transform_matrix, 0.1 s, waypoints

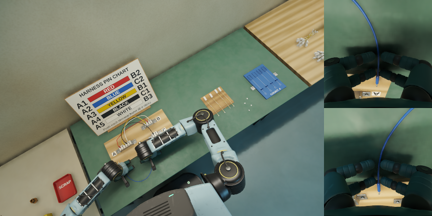R 364 -10 -4, 9 -1 -100, 10 99 0, 8, tips 19 -13 108, 19 12 108, -19 12 108, -19 -12 108. L 366 160 -5, 9 1 -100, -9 100 0, 8, tips 19 12 108, 19 -12 108, -19 -11 108, -19 11 108. Base. Camera 123 -87 1056, 39 -11 -92, -51 -85 -12
right matrix: -0.990 0.103 0.092 0.364 0.102 0.995 -0.007 -0.010 -0.092 0.002 -0.996 -0.004; gripper: 0.008; thumb: 0.019 -0.013 0.108; index: 0.019 0.012 0.108; middle: -0.019 0.012 0.108; ring: -0.019 -0.012 0.108
left matrix: -0.992 -0.092 0.089 0.366 -0.091 0.996 0.011 0.160 -0.090 0.003 -0.996 -0.005; gripper: 0.008; thumb: 0.019 0.012 0.108; index: 0.019 -0.012 0.108; middle: -0.019 -0.011 0.108; ring: -0.019 0.011 0.108
base: 0.000 0.000 0.000

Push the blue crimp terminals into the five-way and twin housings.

right matrix: -0.990 0.102 0.098 0.364 0.101 0.995 -0.011 -0.010 -0.099 0.000 -0.995 -0.006; gripper: 0.001; thumb: 0.019 -0.009 0.109; index: 0.019 0.008 0.109; middle: -0.019 0.008 0.109; ring: -0.019 -0.008 0.109
left matrix: -0.993 -0.088 0.081 0.365 -0.088 0.996 0.002 0.160 -0.081 -0.005 -0.997 -0.005; gripper: 0.000; thumb: 0.019 0.008 0.109; index: 0.019 -0.008 0.109; middle: -0.019 -0.007 0.109; ring: -0.019 0.007 0.109
base: 0.000 0.001 0.000
